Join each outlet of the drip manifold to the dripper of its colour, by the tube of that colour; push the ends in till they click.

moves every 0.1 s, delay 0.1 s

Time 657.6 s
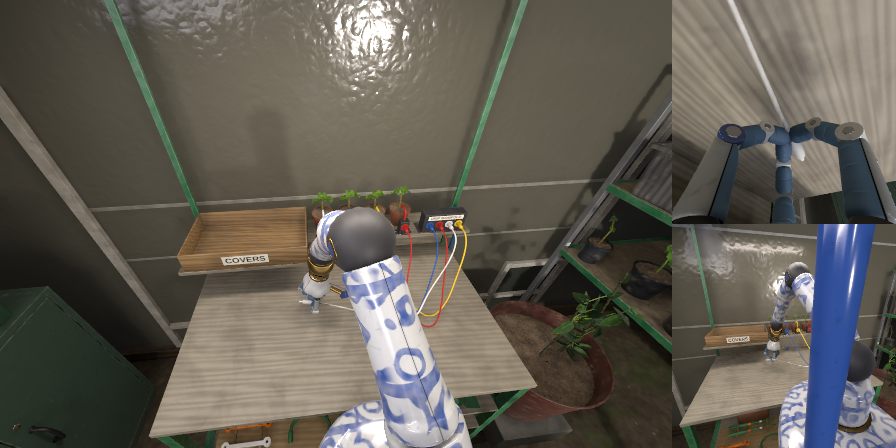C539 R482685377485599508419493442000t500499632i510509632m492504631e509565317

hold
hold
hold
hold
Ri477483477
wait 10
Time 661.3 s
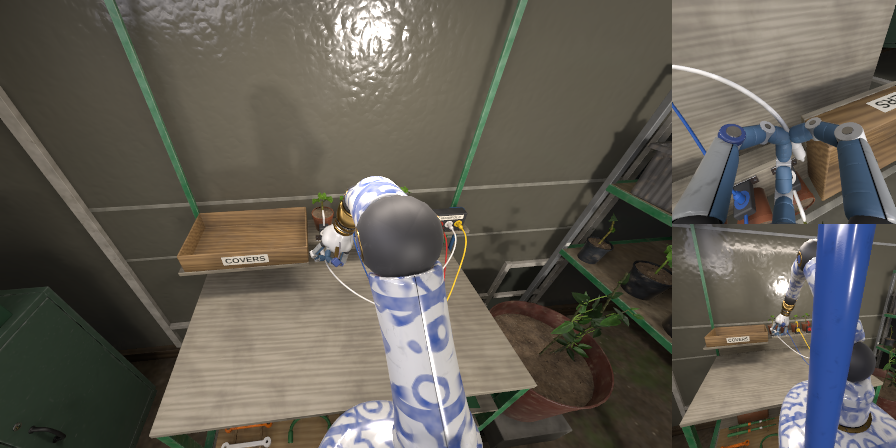C539 R493647390465592516430463561000t500499632i509509631m492504631e517554306

R502520527501508503500
R500516518501502501500
R500510511
R500505505501500500500
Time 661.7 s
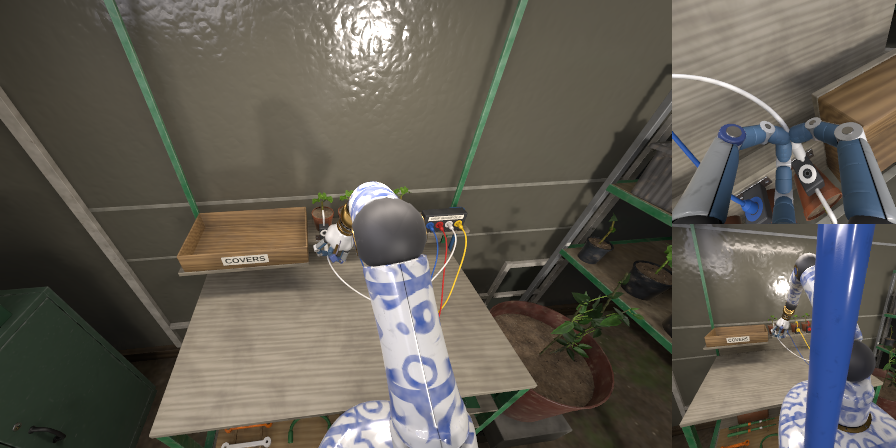C539 R494654399464591518436461566000t500499632i509509631m492504631e517560314

hold
hold
hold
hold
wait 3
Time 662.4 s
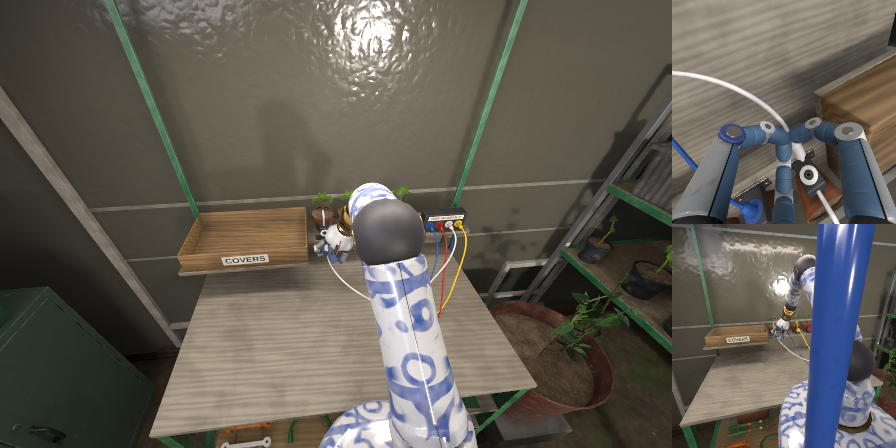C539 R494654399464591519436461566000t500499632i509509631m492504631e517560314

hold
R500499501
R499497509501501500500
R499496517
R499497517501501500500
R499499514
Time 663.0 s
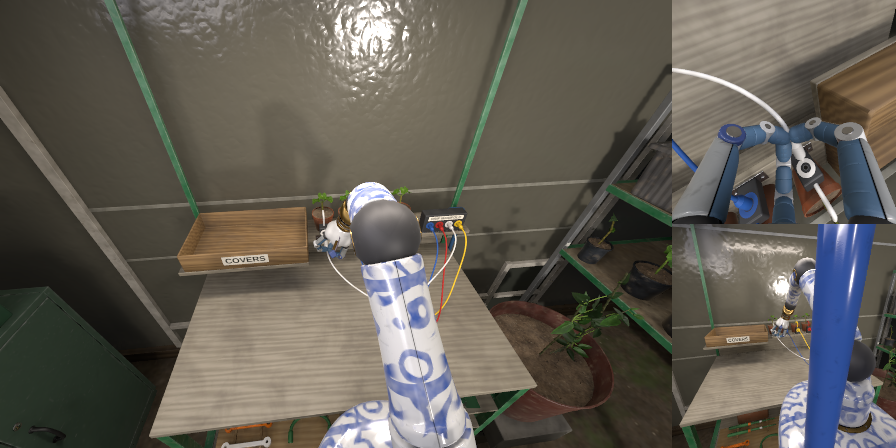C539 R494653405464591521436460566000t500499632i509509631m492504631e516562317

R498500511501500500500
R498502509
R499503507
R499502506
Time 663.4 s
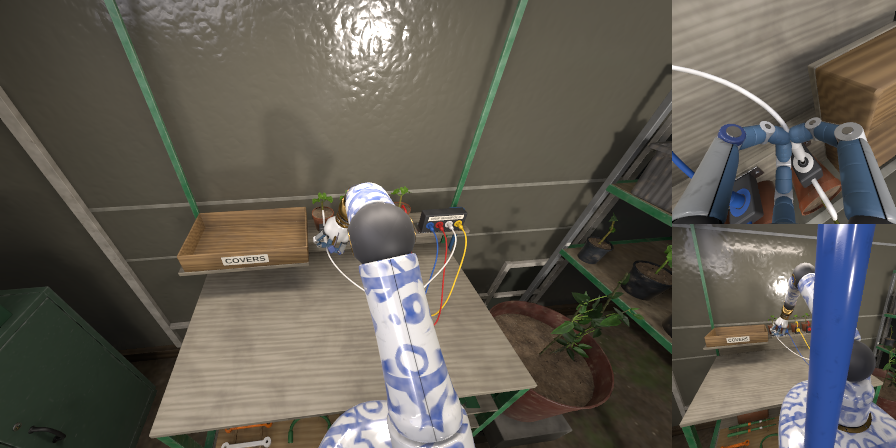C539 R493654409464591521436460566000t500499632i509509631m492504631e516566320

R499501505
R500501504501501500500
R500499503506503501500
R500496501512506502500
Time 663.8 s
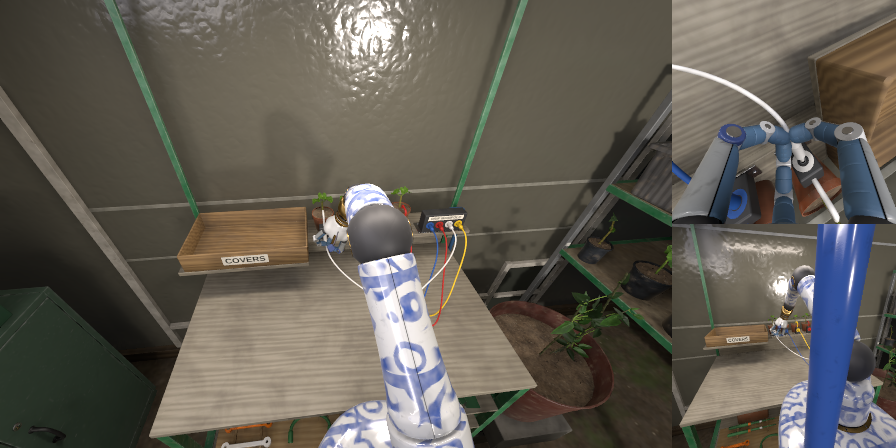C539 R493654411464590525438457565000t500499632i509509631m492504631e516566320

R500495500514508502500
R500496500513507502500
R500499503508504501500
R501501505m525486471e497501500
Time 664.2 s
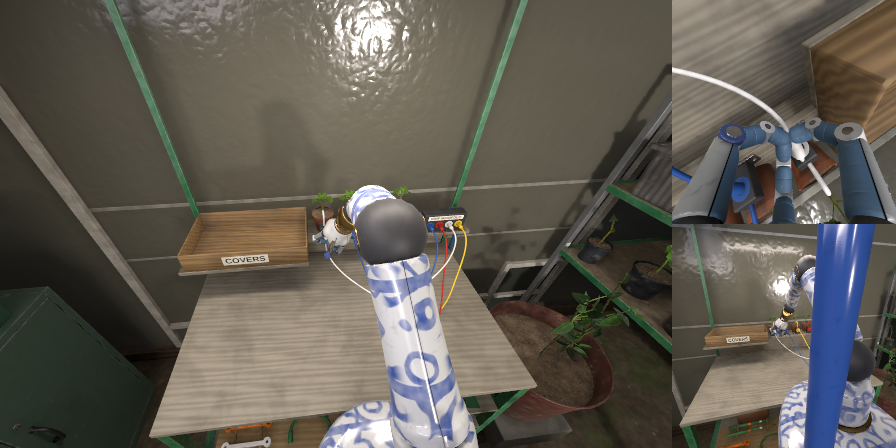C539 R493653413465583544445444562000t500499632i509509631m492504631e518560315

R500501504
hold
hold
Rt500520481i475482473m524487474
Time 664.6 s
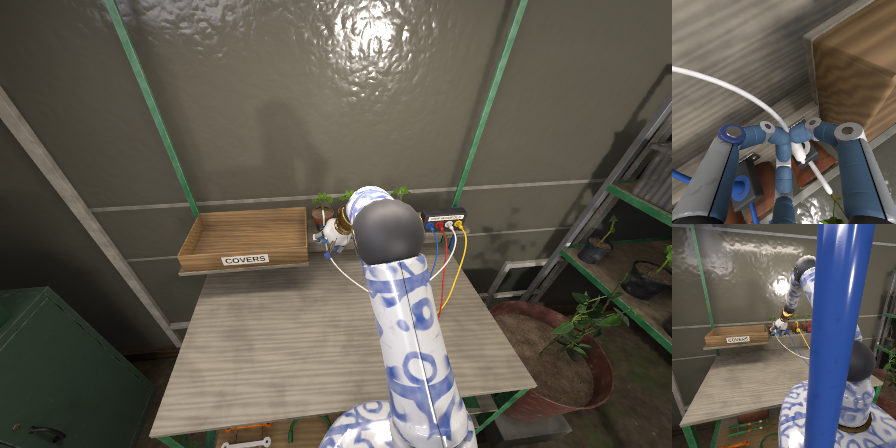C539 R493653413465583544445444562000t500499632i509509631m492504631e517560315

R499500501t500517485i478484479m521488479
R499500506t500514489i482486485m517491485
R500500510t500512491i485488488m514492488
R501501509t500514488i482486484m517491484
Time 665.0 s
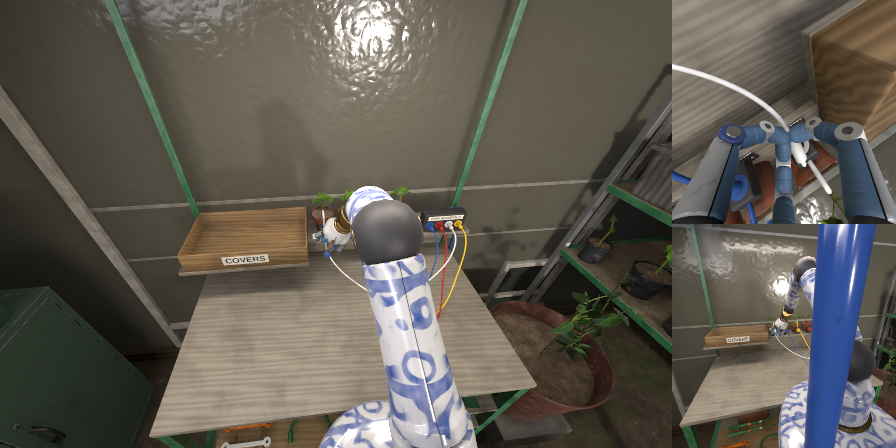C539 R493653416465583544445444562000t500499633i510509632m492504632e517562316

R501500506t500512491i485489488m513493489
R500499503t500513489i484488486m515492487
R499498503t500515487i481486483m518491484
R497499504t500517484i479485479m520490480
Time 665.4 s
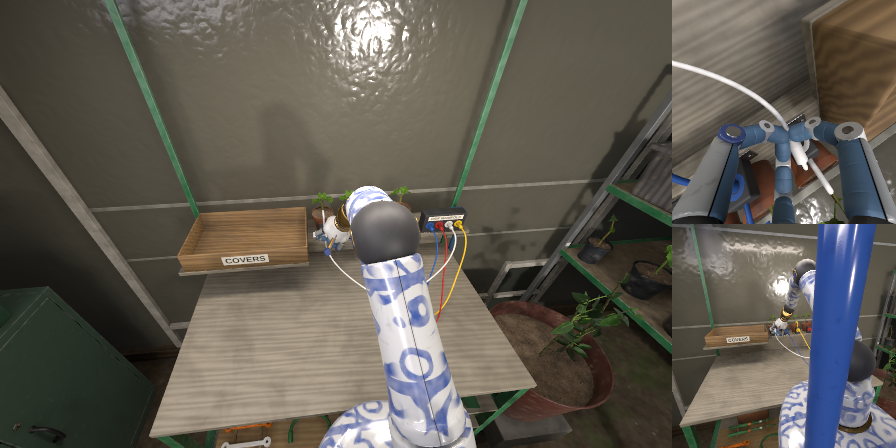C539 R492653417465583544445444562000t500498633i510508632m492504632e516562317

R497501504t500519482i476484476m522488477
R499503502t500521480i474483473m524487474
R502503501t500523477i473482469m526486470
R503501501
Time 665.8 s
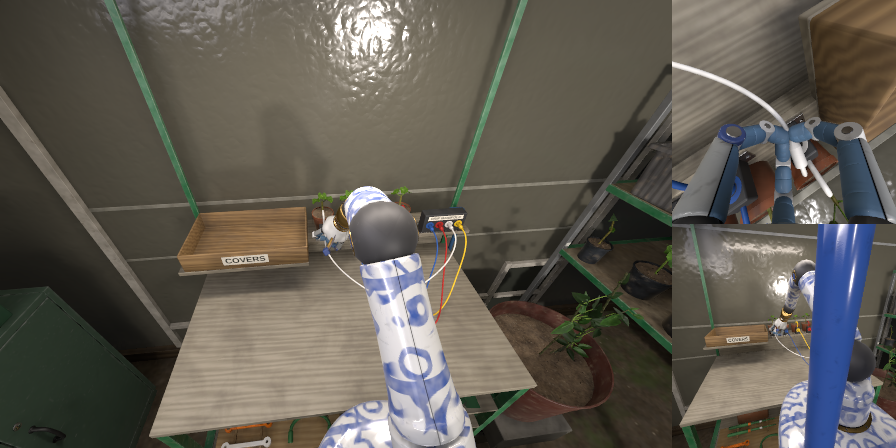C539 R492654417465583544445444562000t500499632i509509632m492504632e516563318

R503499502i473481470
R501498502t500522478
R499499501
R499499497
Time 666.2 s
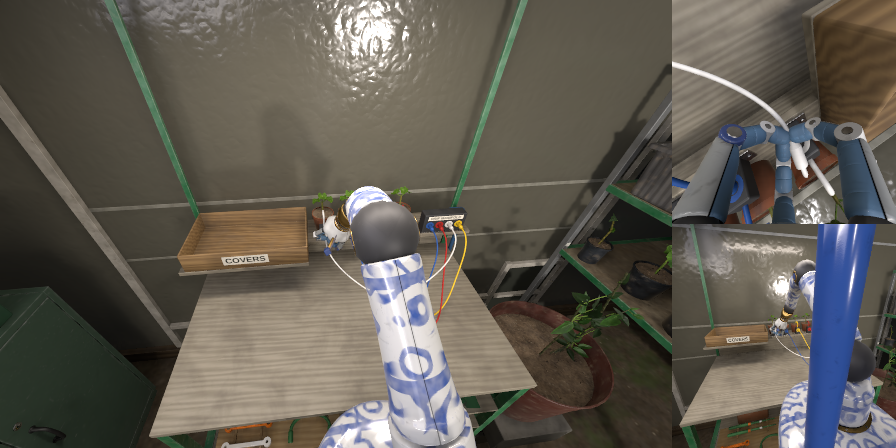C539 R492653418465583544445444562000t500499632i509509632m492504632e516563318

R500500492
R500499489
R501499490t500520480i474481472m525486472
R501499494t500518484i478483478m522488478
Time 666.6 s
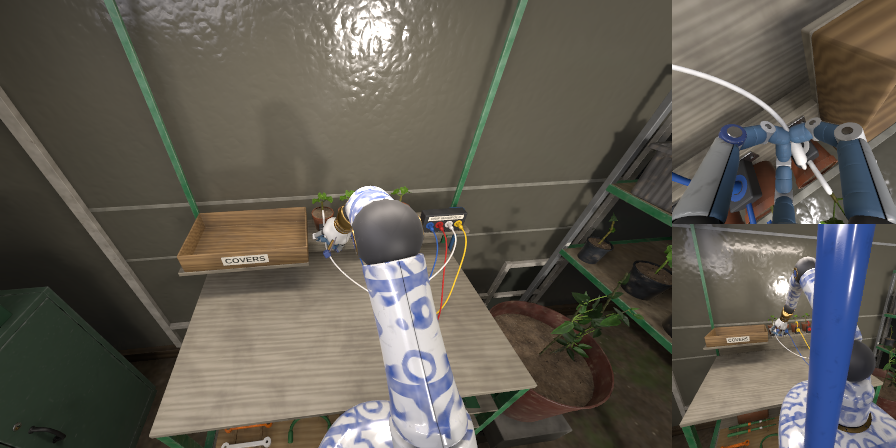C539 R492653414465583544445444562000t500499632i509509632m492504632e517560315

Rt500514488i481486484m518490484
Rt500511491i486488489m513493489
hold
Ri485488488m514493488
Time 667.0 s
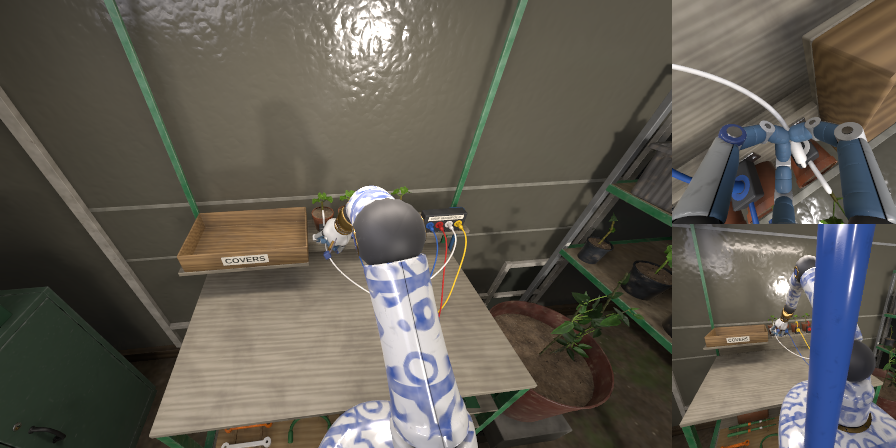C539 R493653413465583544445444562000t500499633i510508633m491504632e517560315

Rt500512490
hold
R500499498
R500499497
hold
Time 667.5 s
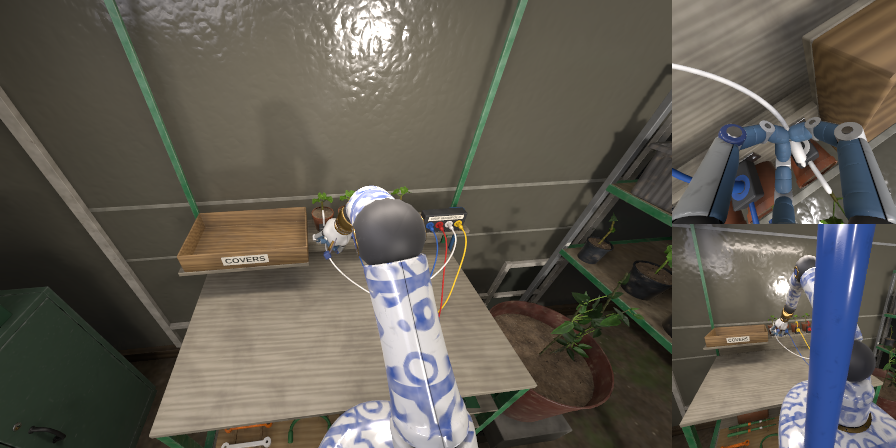C539 R493653413465583544445444562000t500499633i510508633m491504632e517560314

hold
hold
R501500495
R501500490
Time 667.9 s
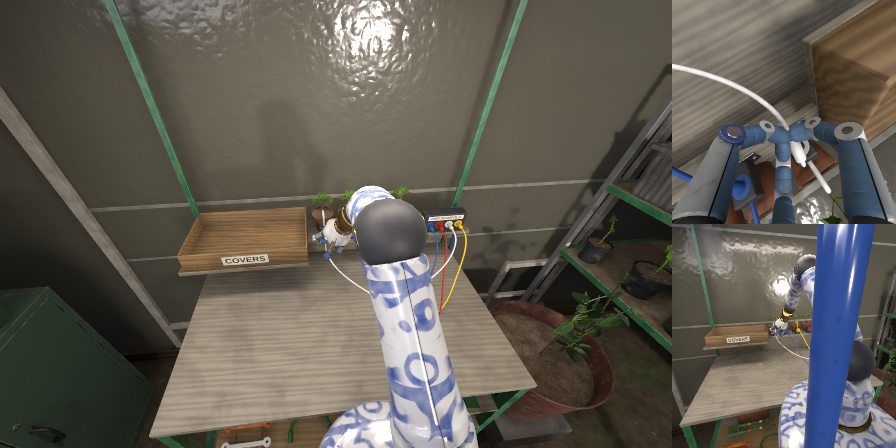C539 R493653412465583544445444562000t500499633i510508633m491504632e518559314

R502500487
R501500487
R501500490496499500500
R501501493492497500500
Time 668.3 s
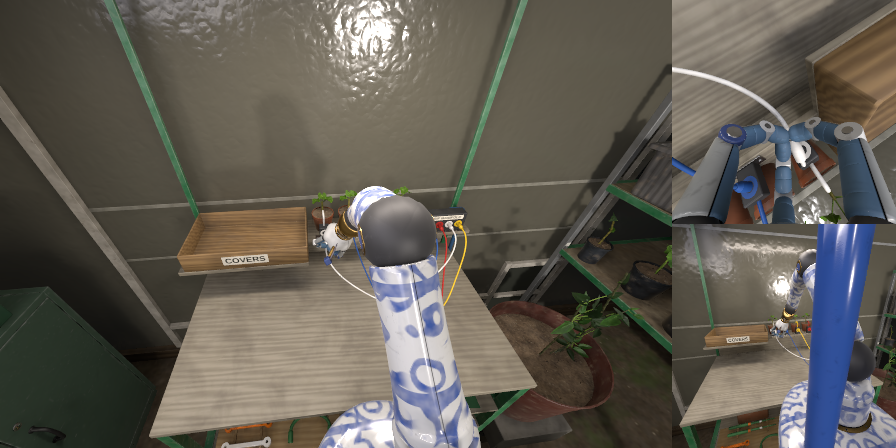C539 R493653407465584542445445563000t500499633i510508633m491504632e519557311

R500502495488495500500
R500501496485494500500
R500501495483494500500
R501501495483493500500
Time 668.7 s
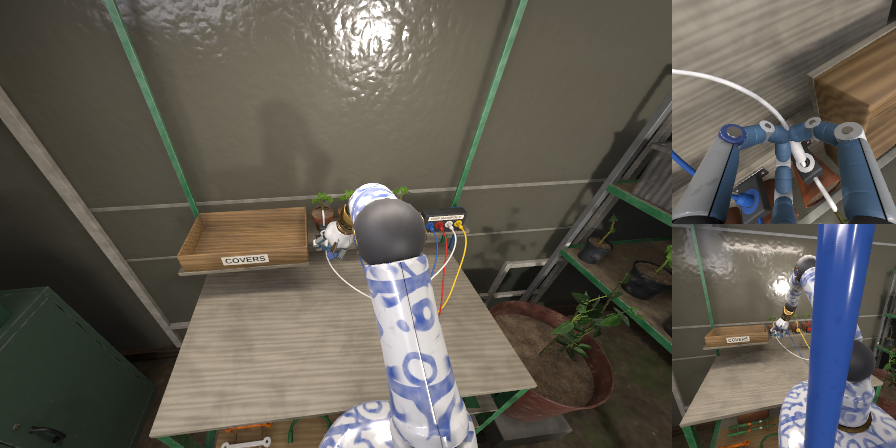C539 R493654404462590521439459568000t500499633i510508633m491504632e517562317

R500501495485494500500t500514487i482487484m517491485
R501502495488495500500t500517485i479485481m520490481
R500502495493497501500t500513489i483487486m516492487
R500501496496499501500t500512490i485488488m514493488
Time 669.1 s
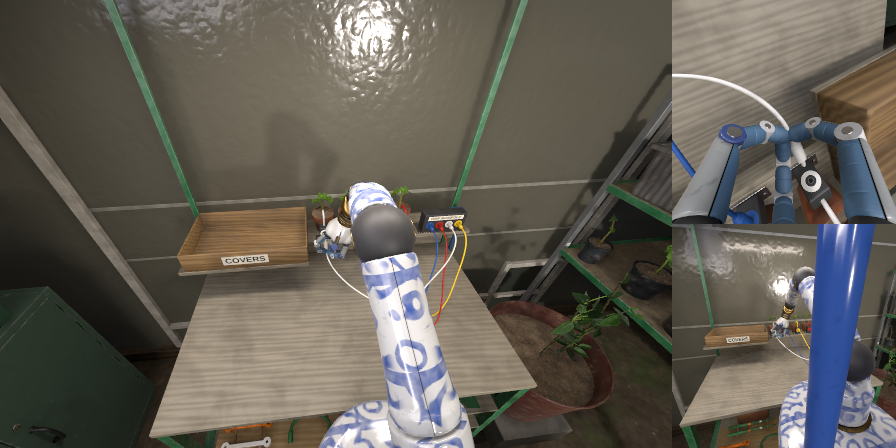C539 R493654401461592502434471570000t500499633i510509633m491504632e518568323

hold
R500500499
hold
hold
R500497509500499500500
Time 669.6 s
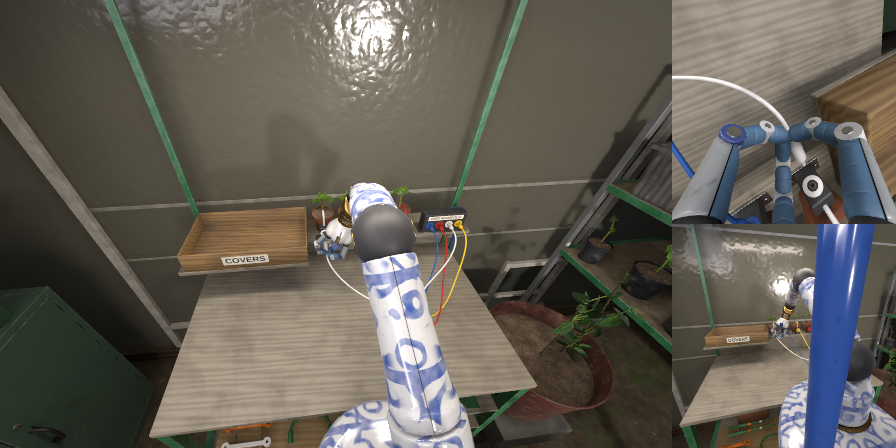C539 R493654400461592500434472570000t500499634i510508633m491504632e518569323

R499495518
R499496520
R498498516t500513488i483487485m516492486
R498500512t500512490i485488488m514493488
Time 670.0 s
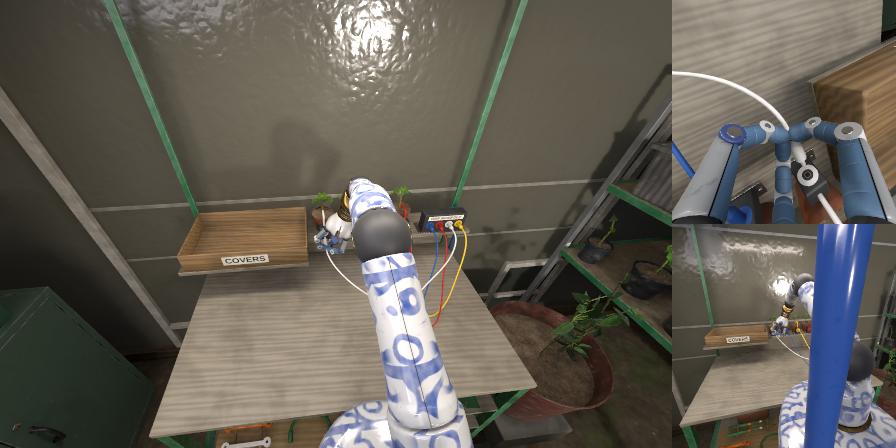C539 R493653407461592499434472570000t500499634i510508633m491504632e518575329

R499503510
R499504508
R498503506
R498502505
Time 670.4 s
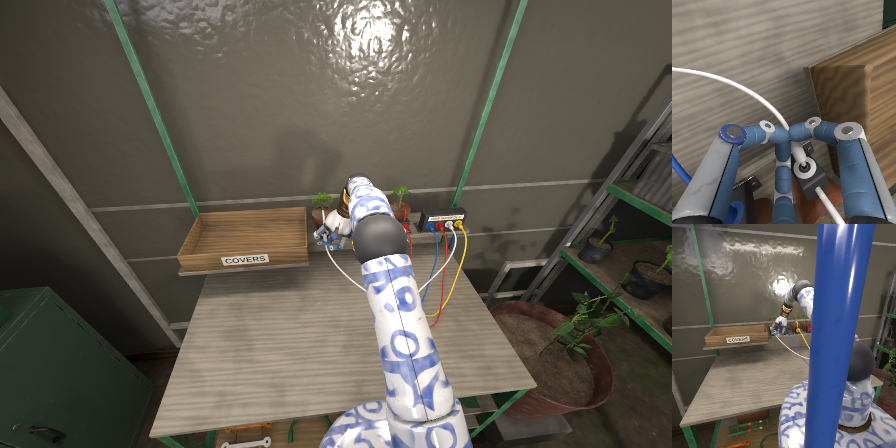C539 R493654411461592500434472570000t500499634i510508633m491504632e518580331

R499501504
hold
R500500501i485488487
R500500501t500515487i482487484m517491485
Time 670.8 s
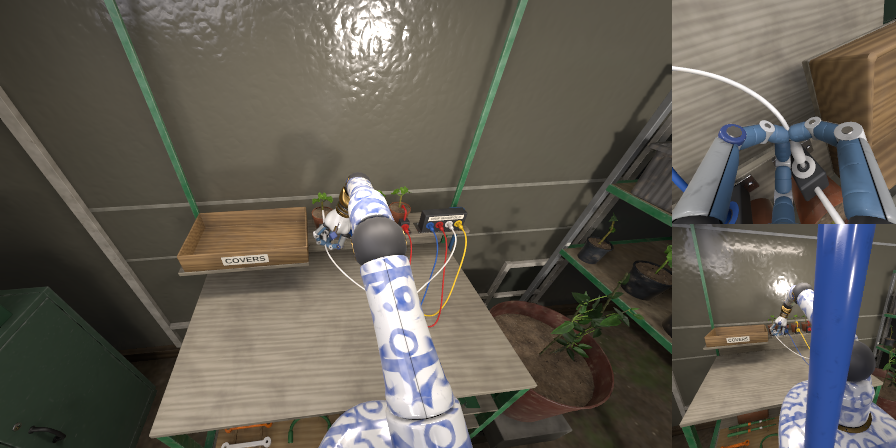C539 R492655412461592500434472570000t500498634i510508633m491504632e519581332

Rt500517484i479485480m520490481
Rt500520481i476483475m523488476
R500499502t500521478i474482471m525487472
R500499503t500523476i472481468m527486469
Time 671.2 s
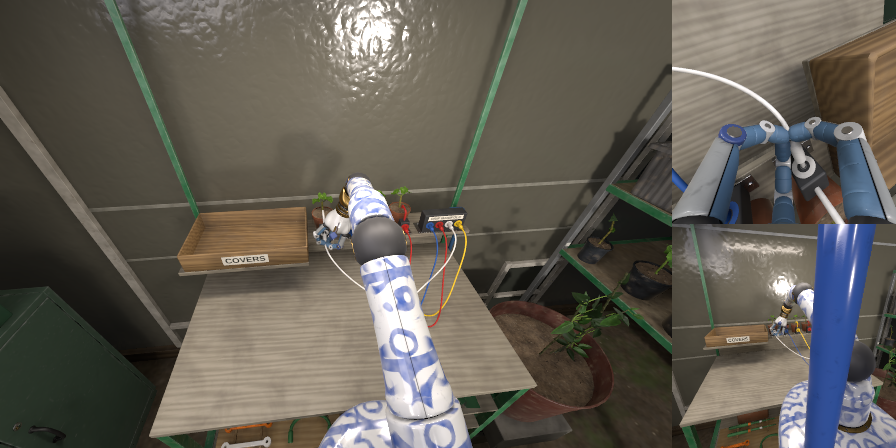C539 R492655412461592500434472570000t500499633i509508633m492504632e519581333

R500500503
R500500504501500500500
R500499504504502501500t500523477
R500498504508505501500e495482488
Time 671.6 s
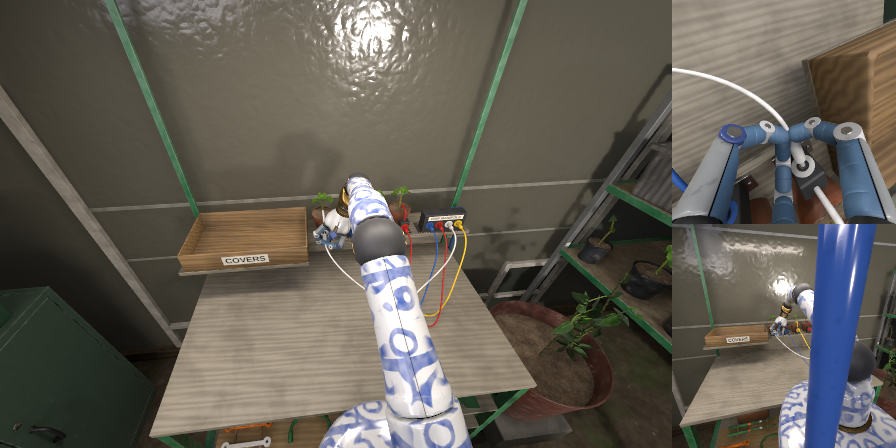C539 R492655413461592501434471569000t500499633i509508632m492503632e519580332

R500497504511506501500e494476483
R500496504513507502500e497474480
R501497503514508502500m527486469
R501498503513508502500
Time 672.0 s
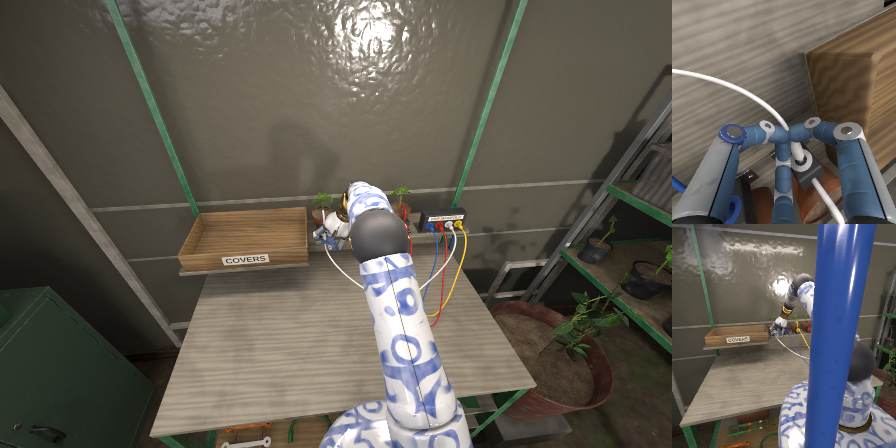C539 R492654414459589520441458569000t500499633i509508633m492504632e517569324

R501498502512507502500
R502498503510506501500
R502499505506504500500
R501499506
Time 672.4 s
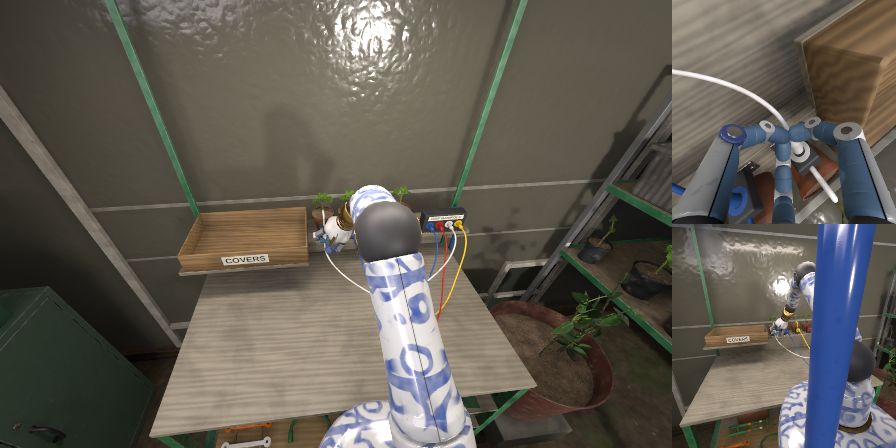C539 R492654414460584537448446566000t500499633i509508633m492504632e518563319

R501499506
hold
hold
R502499508
R502499511
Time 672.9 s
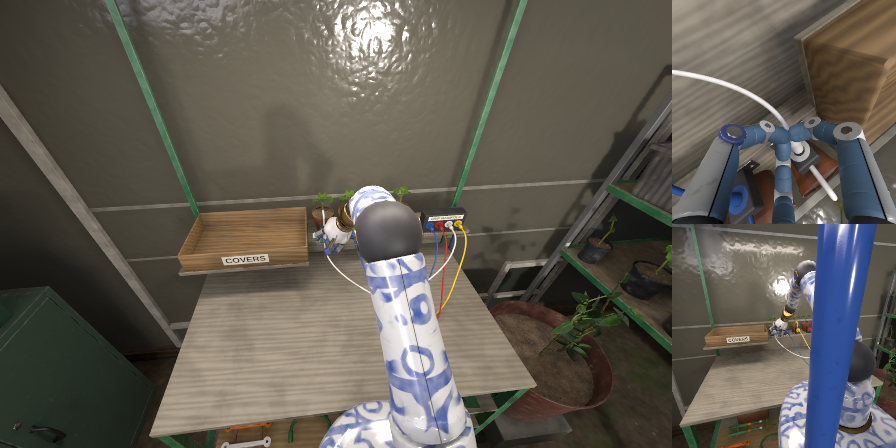C539 R492654415460584538448446566000t500499633i509508633m492503632e518564319

R502499512
R503499513
R502498513
R501497513
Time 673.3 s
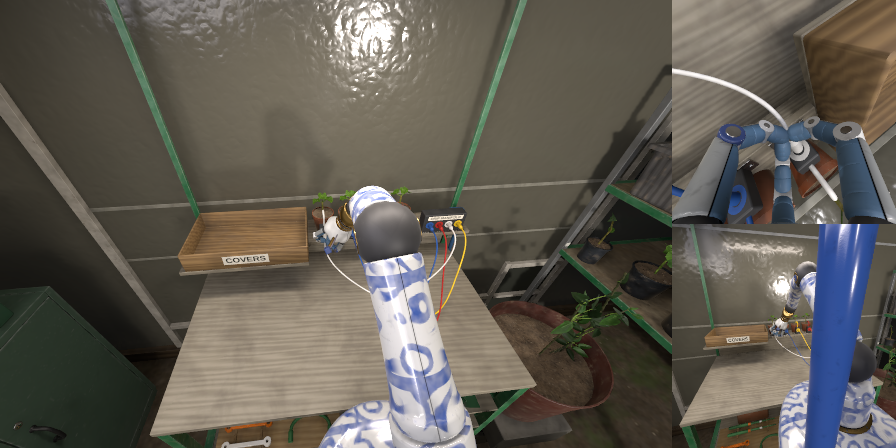C539 R492653417460583538448445566000t500498633i510507633m492503632e518565321

R499499510
R498501510
R500503510
R501504510
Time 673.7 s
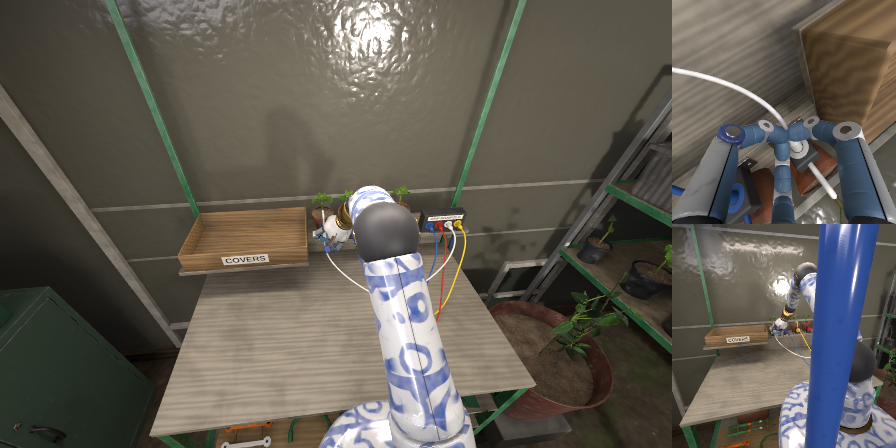C539 R491653417460583538448445566000t500498633i510507633m492502632e518565321

R503502510
R504501511
R502501510
R501501510
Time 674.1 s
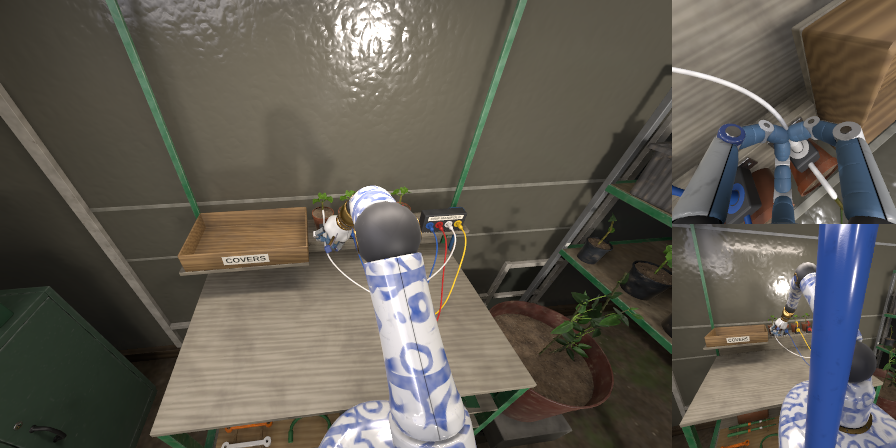C539 R492653417460583538448445566000t500498633i510507633m492502632e518565321

R501501506
R501500502
R501500498
R502499496
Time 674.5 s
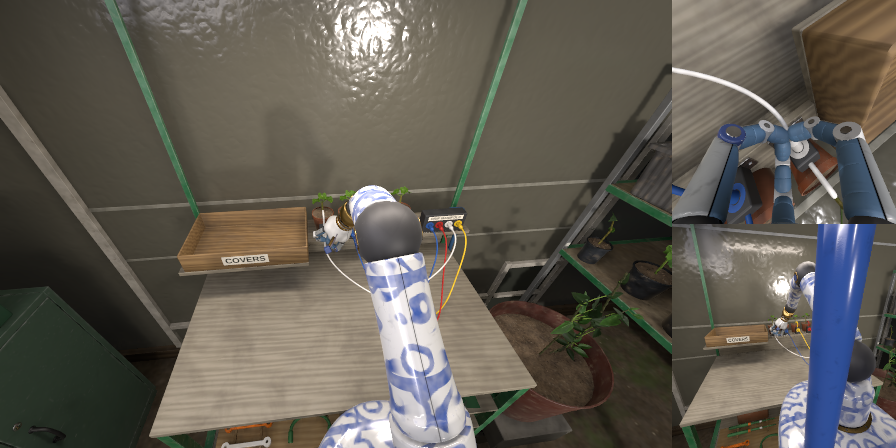C539 R492653415460583538449445566000t500499633i509508633m492503632e518563319

R501499497
hold
hold
R501500500t500519482i475482473m524487474
R501500501t500500498i491491493m508496494
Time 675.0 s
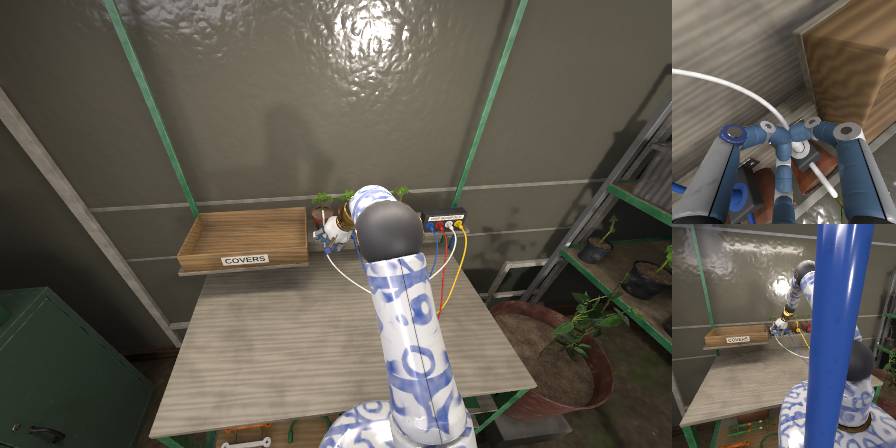C539 R492653415460584538449445566000t500499633i509508633m492504632e518563318

Rt500469510i516506507m483510508
R500500499t500463510i525512509m473517510
R501500496t500462507i528516508
R501498494t500483501i518510505
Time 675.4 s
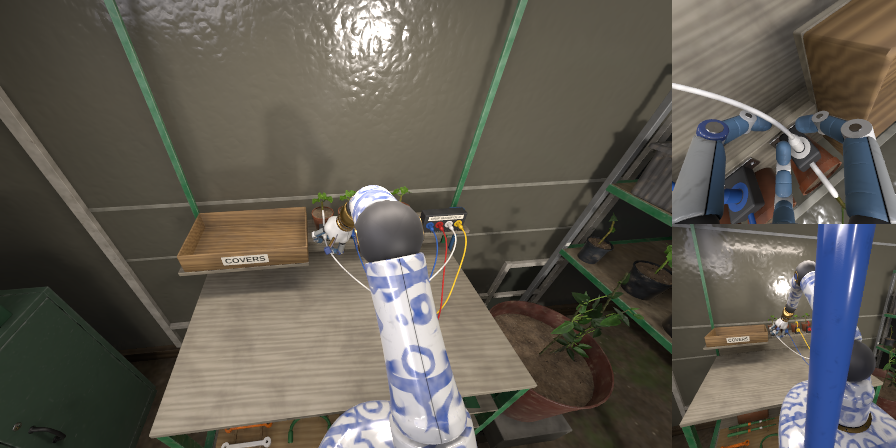C539 R492653415460583538449445566053t500465643i530517642m471517642e518563318

R503496490t500496499i506504501
R505493487i499500500m498501500
R508489484
R510485483t500499501i499499500
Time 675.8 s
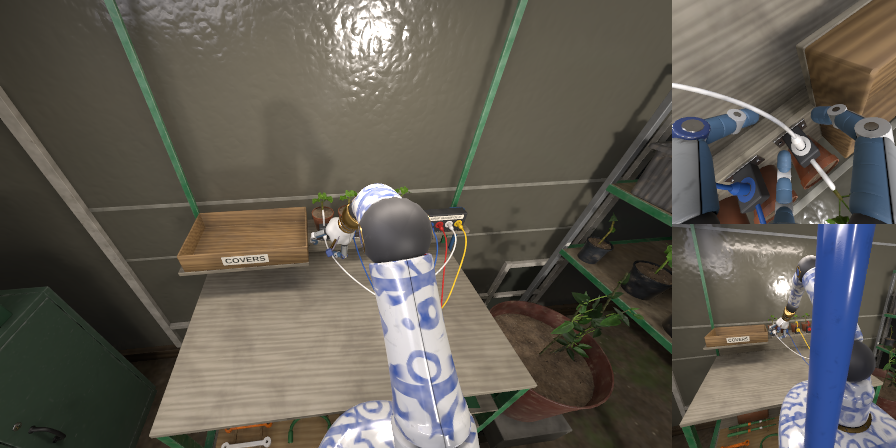C539 R494650409460583539449445566064t500461642i535521643m465520642e520558313

R512482482t500499501
R515482481
R521480476497500498500
R528478471495500496500
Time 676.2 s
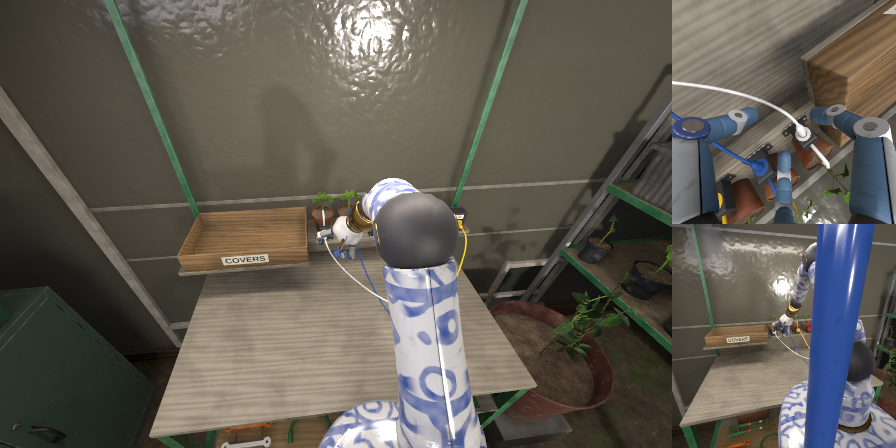C539 R501642400461584538449446567065t500460643i535520643m465520642e524551304

R532477468493500493500
R535478468490500490500
R536481469489500489500
R536483471489500489500
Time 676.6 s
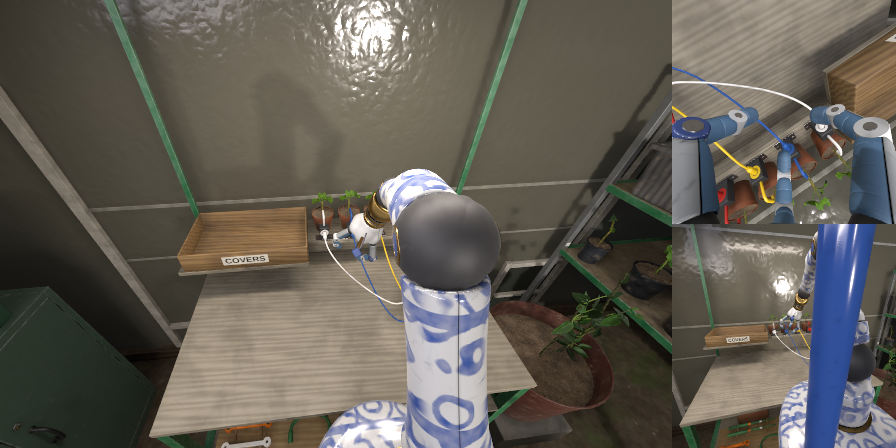C539 R516633386472592527443462572065t500460643i535520643m465520642e526545293

R531486475491500491500
R525489480493500493500
R519493486495500495500
R513495491497500497500
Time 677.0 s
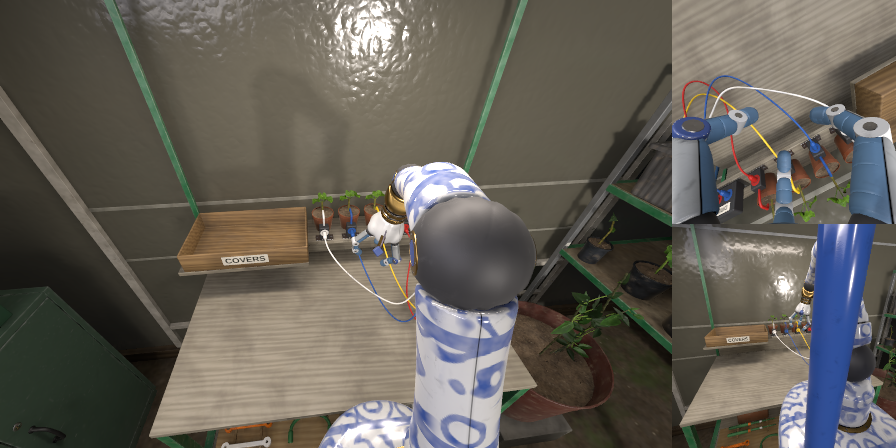C539 R528628377482597518440475576065t500460643i535520643m465520642e528543288

hold
R501499499
R500500500
hold
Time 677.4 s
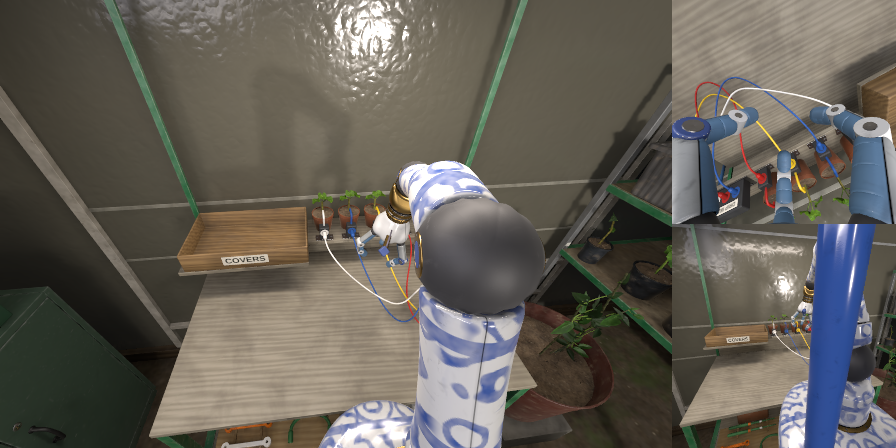C539 R529628375483597517439476576065t500460643i535520643m465520642e529543288

hold
hold
hold
hold
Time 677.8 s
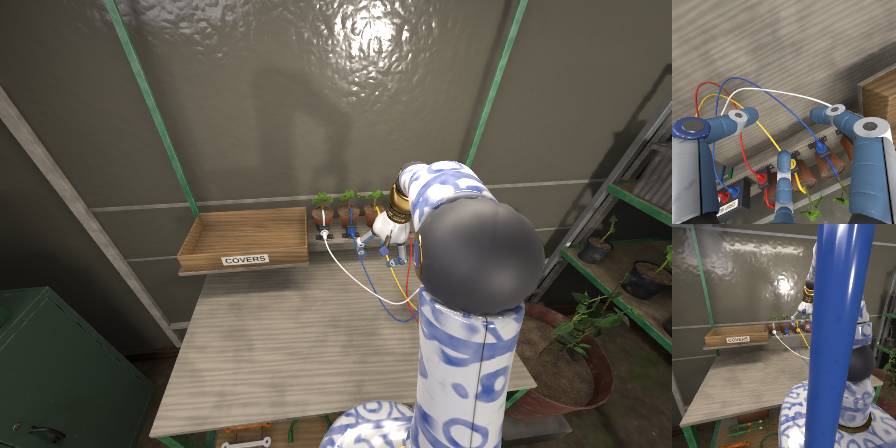C539 R529628375483597517439477576065t500460643i535520643m465520642e529543288

hold
hold
hold
hold
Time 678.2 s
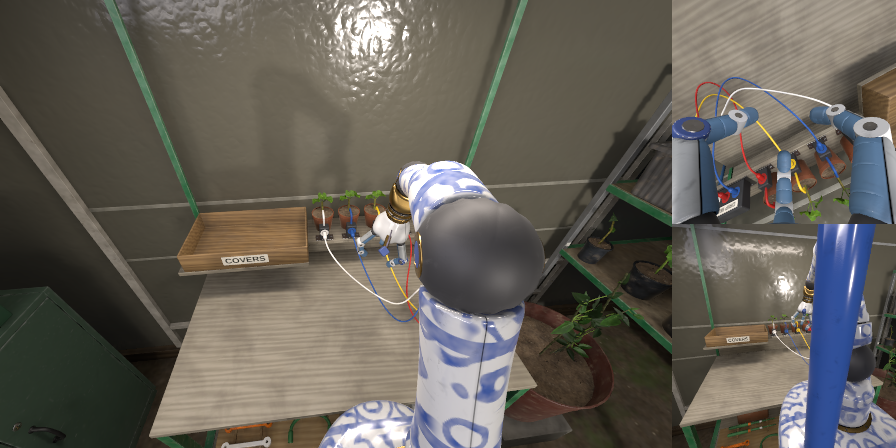C539 R529628375483597517439477576065t500460643i535520643m465520642e529543288

done
